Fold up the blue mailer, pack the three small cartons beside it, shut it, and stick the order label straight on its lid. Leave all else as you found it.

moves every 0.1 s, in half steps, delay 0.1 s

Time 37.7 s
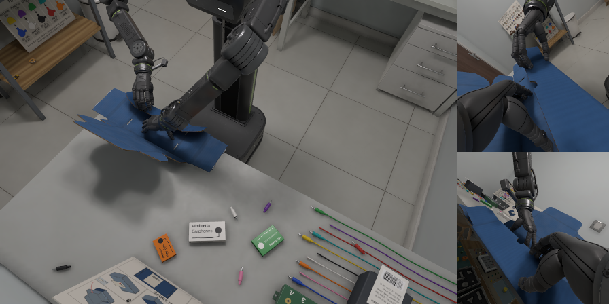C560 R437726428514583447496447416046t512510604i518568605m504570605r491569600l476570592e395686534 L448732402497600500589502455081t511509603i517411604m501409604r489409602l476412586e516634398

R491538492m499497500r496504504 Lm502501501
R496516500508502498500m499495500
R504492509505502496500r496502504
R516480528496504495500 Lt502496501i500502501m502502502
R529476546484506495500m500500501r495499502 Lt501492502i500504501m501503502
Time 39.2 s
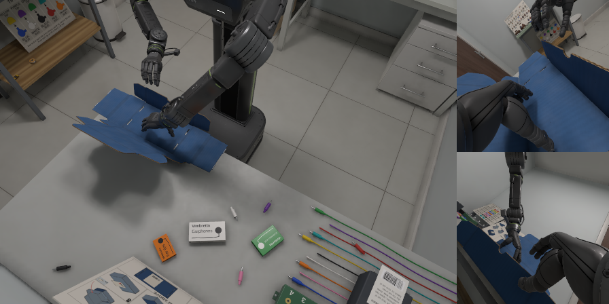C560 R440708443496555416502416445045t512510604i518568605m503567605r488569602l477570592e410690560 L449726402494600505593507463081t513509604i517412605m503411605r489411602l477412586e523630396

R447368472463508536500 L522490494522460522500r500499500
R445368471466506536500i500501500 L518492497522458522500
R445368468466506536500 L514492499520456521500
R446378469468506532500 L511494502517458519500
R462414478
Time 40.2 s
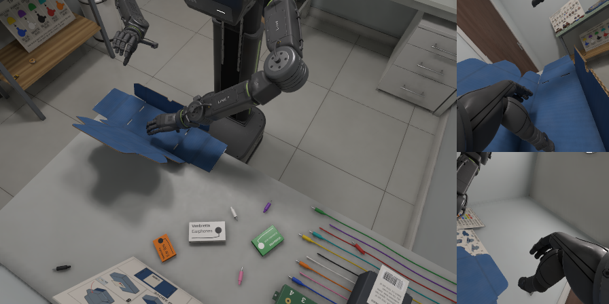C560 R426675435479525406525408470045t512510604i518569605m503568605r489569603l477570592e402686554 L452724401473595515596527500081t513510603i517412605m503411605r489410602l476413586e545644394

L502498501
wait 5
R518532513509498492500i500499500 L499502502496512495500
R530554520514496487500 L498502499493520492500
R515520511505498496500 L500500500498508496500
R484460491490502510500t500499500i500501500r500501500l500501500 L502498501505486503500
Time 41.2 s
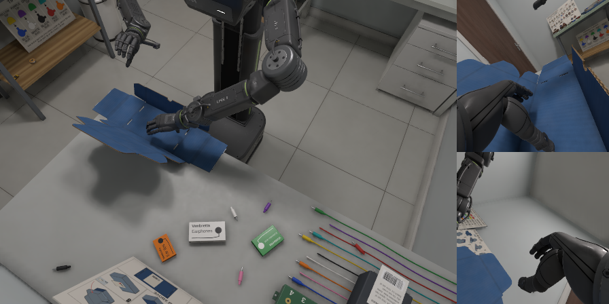C560 R429680437481530406522408466045t512510604i518568605m503568605r489569603l477570592e404687555 L452724401476596514597525494081t513510603i517412605m503411605r489410602l476413586e542641393

R460410473478504522500i500501500 L501498505511466509500
R447386463472504528500m500501500 L503500506512456511500
R442378457471504527500 L499502509511452509500
R436376454471504527500i500501500 L497502510510452506500
R432378449472504525500 L493502512509450501500
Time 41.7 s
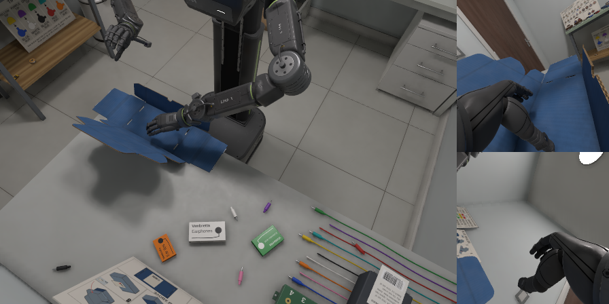C560 R420663430476513404534408479046t512510604i518569605m503569605r489569603l477571592e398685547 L452724402468594514594529518081t513510603i517412605m503411605r489410602l476413586e551652395

R430380446473504524500t500499500m500501500r501501500l500501500 L488500514508450498500
R426386439476504518500 L486500517507450492500
R425392434479502513500t500498500i500501500m500501500r500502500l500501500 L483498518504450489500e471530506
R419406424485500505500 L483496518503452483500e455518502
R414422416493496496500i500502500m500501500l500501500 L483492518502454480500
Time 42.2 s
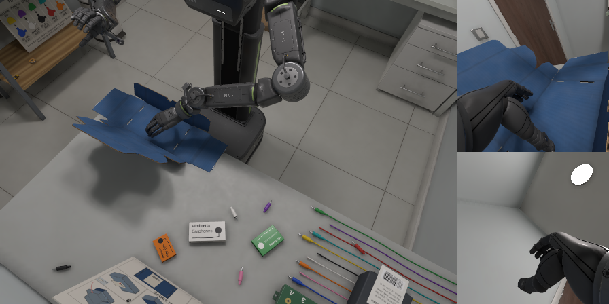C560 R405640418474493404546412494049t512509604i518570605m503570605r490571603l477572592e390681531 L449725404468595508583524550081t513510603i517412605m503411605r489410602l476413586e550661398

R415454414503492483500i500501500 L483490518501456475500
R421486417514490471500t500499500i500501500m500502500r500501500l500501500 L484488516500456472500
R436520431523488465500 L486484517501458470500
R449542445527488460500i500501500l500501500 L487480515499458469500
R464558458530488460500 L489476515500460468500e410476504
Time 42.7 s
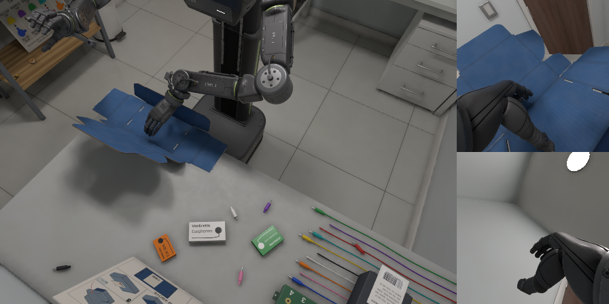C560 R390634402479502402534406491051t512507604i518571605m503572605r489572602l477574592e386674518 L446723407483599502567510574081t513510603i517412605m503411605r489410602l476413586e536662398

R472570468531488458500t500499500r500501500 L491474511500462468500e408460503
R477576475533488459500 L495480509500474477500e430460501
R480580482533488459500i500501500e498496499 L497488505499486486500
R486582488532488461500e495492504
R489584491532488461500t500499500m500501500l500501500 L503496499499498497500
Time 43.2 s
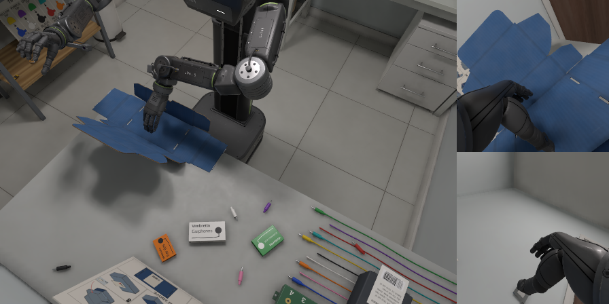C560 R384649396492527404508404473053t512507604i518572605m503572605r489573602l477574592e386674517 L444720409499600500552500586081t513510603i517412605m503411605r489410602l476413586e525656398

R490588494534488462500e488480505 L503498499
R491590495534486462500e479462504
R492592498534486462500e472444500
R493592500534488462500e471434495
R494594506534488462500
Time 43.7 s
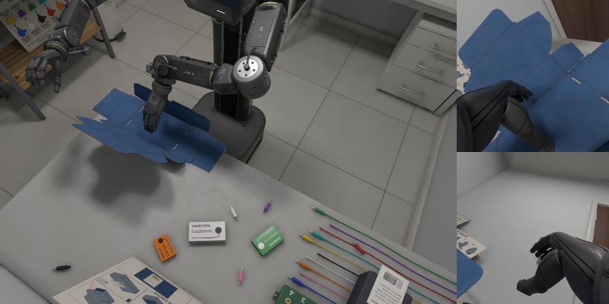C560 R383668394511547412487413452054t512506604i518573605m503573605r489573602l476575592e382667518 L445719409500600500551500586081t513510603i517412605m503411605r489410602l476413586e524656398

R495594509534488462500
R494596510534488462500
R496598511535488460500
R496600511535488460500
R497600512535488460500
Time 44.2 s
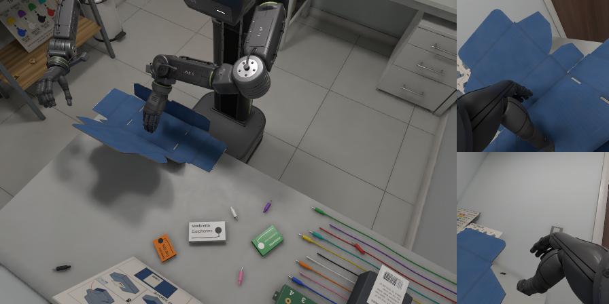C560 R382688396532559426471432433054t512506604i518573605m503573605r489573602l476575592e379654513 L445719409500600500551500586081t513510603i517412605m503411605r489410602l476413586e524656398

R498602515534488462500
R499604518535488463500
R501606519535488463500
R502604520535488463500
R502606520534488462500
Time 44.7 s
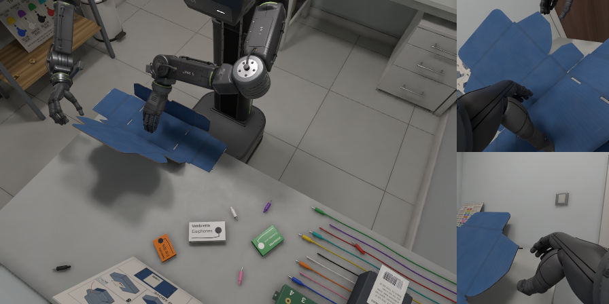C560 R382709399554563444463458417054t512506604i518573605m503573605r489573602l476575592e381652501 L445719409500600500551500586081t513510603i517412605m503411605r489410602l476413586e524656398

R502600520533488463500
R504574516525490473500e535544451
R504540509
hold
hold
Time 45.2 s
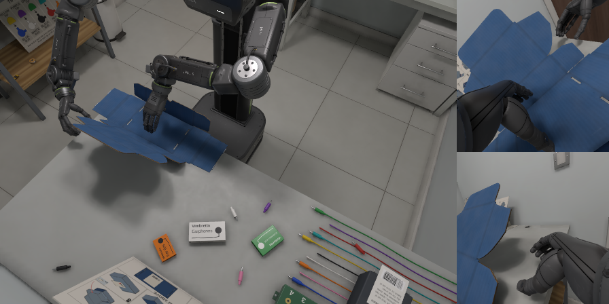C560 R383724402569559458463480409054t512506604i518573605m503573605r489573602l476575592e386658493 L444719408500600500551500586081t513510603i517412605m503411605r489410602l476413586e524656398

hold
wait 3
R503496502
R505496503 L503500499
hold
hold
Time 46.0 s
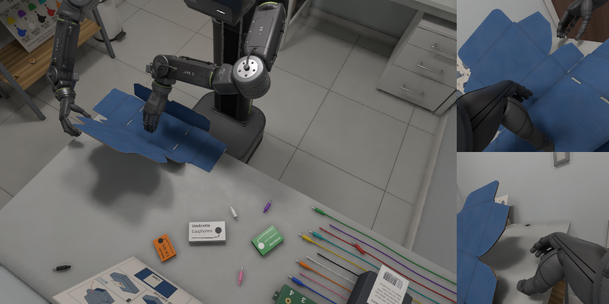C560 R383725402570559459462481409054t512506604i518573605m503573605r489573602l476575592e386658493 L445720408500600500551500586081t513510603i517412605m503411605r489410602l476413586e524656398

hold
hold
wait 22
L502530501e486500504
R505496499 L501562503500498500500e473500507
R522498485496498502500 L500576500e467498509
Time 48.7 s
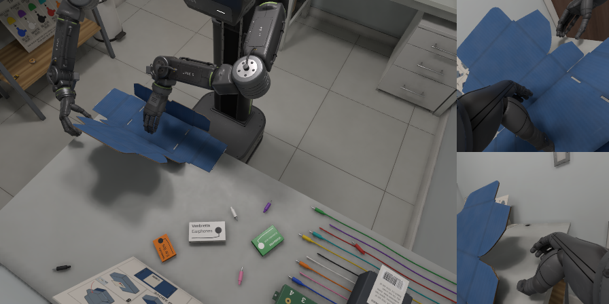C560 R383725402570559459462481409054t512506604i518573605m503573605r489573602l476575592e386658493 L444723408500600500551500586081t513510603i517412605m503411605r489410602l476413586e523656399

R540500470495494504500 L500570500e471506511
R560504460495494504500 L501554498
R566504462 L503540499
R557498482501502498500 L506530501500500500500
R538490501507506495500
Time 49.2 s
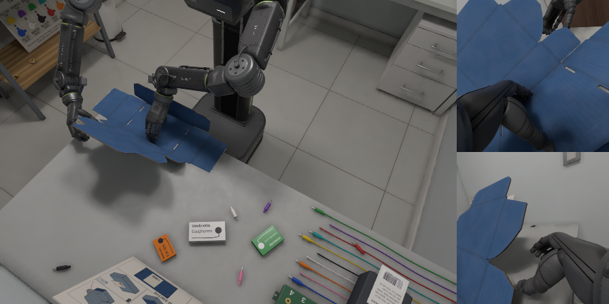C560 R393725397570559459465478409054t512506604i518573605m503573605r489573602l476575592e388659489 L444732408499600498551502586081t513510603i517412605m503410604r489410602l476413586e519657400

R523490520515512490500 Li500499499
R517490531521518487500 Lm500500502
R518494538527522485500t501500500 Li500498499m501500503
R518494540528522484500 Li501497499m501499503
R523494543521516487500t501499500 Li501496499
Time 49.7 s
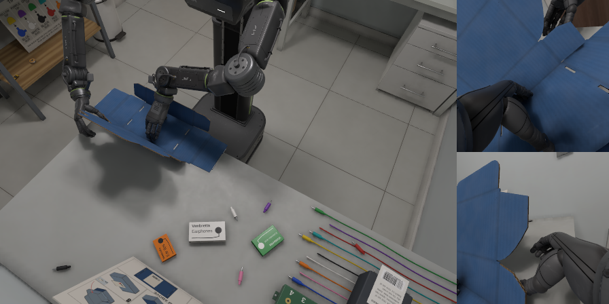C560 R397723403569559459453494412054t512507604i518573605m503573605r489573602l476575592e383654498 L444732408499600497550503586081t512511603i517413605m503411604r489410602l476413586e519657400

R531492543 Lm501499503
R537494540502502489500 Lt501499500m501499503
R541496533495500485500 Li499500500
R545496521490500481500 L504526500t501498500m501498503
R547496511487500479500t501497500
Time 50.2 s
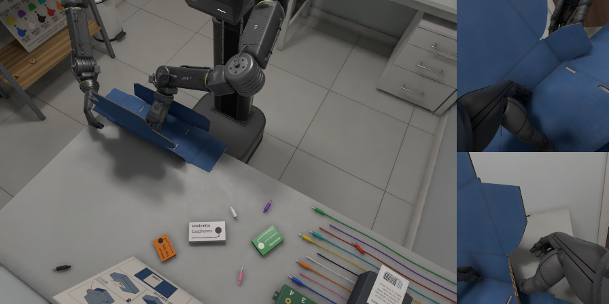C560 R404722410573554457449500414052t512508604i518573605m503573605r489573602l476575592e380655507 L444732408498600497550503586081t512511603i518410604m503411605r489410602l476413586e519657400

R549496496485500478500
R546496485486500476500t501500500i500498500m500497500r500498500l500498500 Li500501500
R541498477487500479500t501505500m500499500l500497500 Lt502497501
R536500474490500481500t501512500i500495500m500498500r500495500l500495500 Lt502496501
R529502477492500486500t502522497i500489499m500495499 Lt502495502
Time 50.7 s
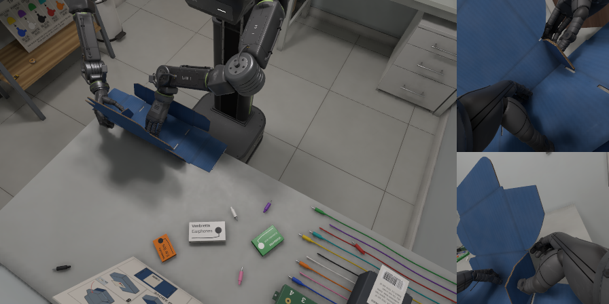C560 R413721408580539453450500414047t513511604i518570605m503571605r489571602l477572592e382662508 L444732409498600497550504586081t512511602i517411604m503410606r489410602l476413586e519657400

R523504481t502523496i500487499m500493500r500495500l500495500 Lt502494502
R520504486t502526492i499484498m501491499r500496500
R518504489
R516506493t501513496i500486497m500491499r500496500l500497500 Lt503495500
R513506494t500502501r500492500l500492500 Lt503496500m502499501
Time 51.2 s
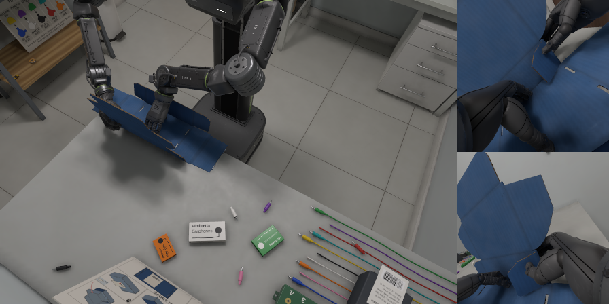C560 R417721406581535452449500414009t514538599i517558604m504561604r489565603l477566592e384665506 L444732409498600497550504586081t512510603i517411604m503410606r489410602l476413586e519657400

R510504494t499496503i500492499r500490500l500490500
R508504493t499494503i500497500m500497500r500491500l500491500
R508504493t499495502i500500501m500499501r500494500l501494500
R507504492r500496500l501496500
R505504491i500500501
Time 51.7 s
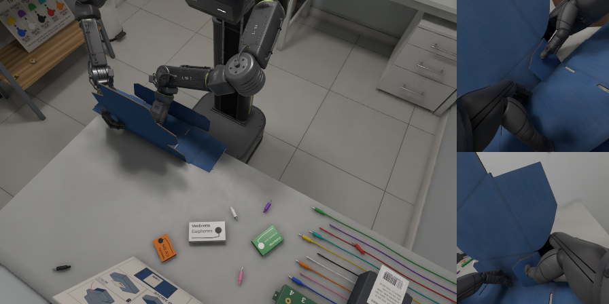C560 R419721405581535452450500414010t513532602i518554604m503555604r489553603l477555592e384666506 L444732409499600497550503586081t513510602i517411604m503409605r489410602l476413586e519657400

R504506489m500499500r500498500l500498500
R504506489
R503506488t500502500i500497499
R503504488t501506498i500495498m500498499 Lm502501502
R503504488m500498500
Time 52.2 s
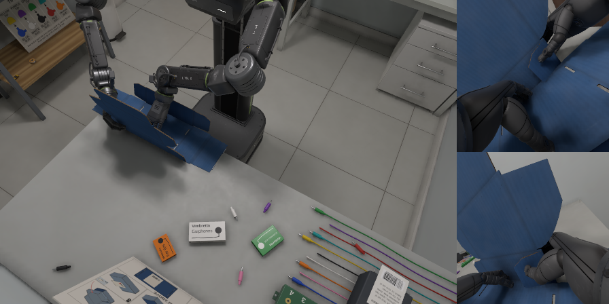C560 R419722404581535453450500414009t513533602i518553605m503554604r489551603l477553592e385667504 L444732409499600497550503586081t513510602i517411604m503409605r489410602l476413586e519657400

Rt501506498i500495499m500498500r500499500l500499500
Rt500503499i500497499
R499502497t500502500
R500500500i500497499
R498500503t500501500i500499500
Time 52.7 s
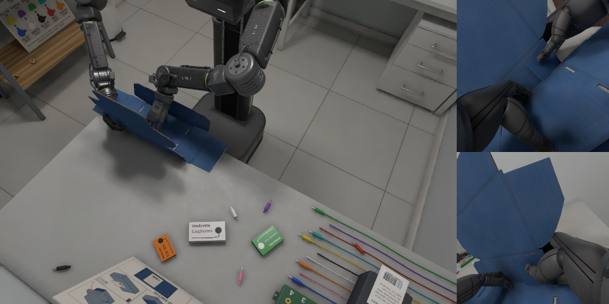C560 R420722403581535452449500414005t513534602i518553604m503552604r489550603l477552592e385667504 L444732409499600497550503586081t513510602i517411604m504410605r489410602l476413586e519657400

R497500505t500500499i500500501r500501500l500501500 Lm501502502
R496500507t500499500i500501500m500502500r500502500l500502500
R495498509t500501500i500498500m500500499r500501500l500501500
R492498509t500501500i500499499m500500499
R490498510t500499499i500500499m500502500r500502500l500502500
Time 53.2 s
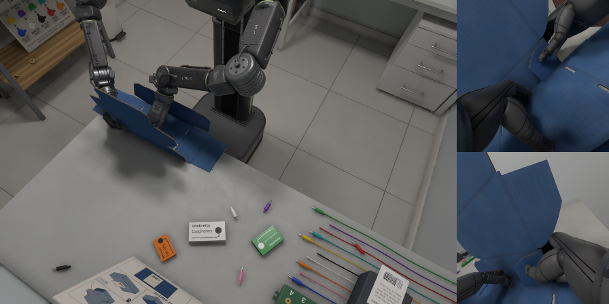C560 R419722405581535453449500414009t513533602i518555605m503554604r489552603l477553592e385667506 L444732409499600497551503586081t513511602i517411604m504410605r489410602l476413586e519657400

R487500511t500489500i500507499m500508500r500511500l500508500
R486500513t500491501i500502500m500504501r501506499l500506500
R481500517503500502500t500485502i500507500m500507501r500509499l500509500
R473498519504500505500t500487502m500502501r500504499
R464496519507500511500t500487501i500508500m500505500r500506500l500507500
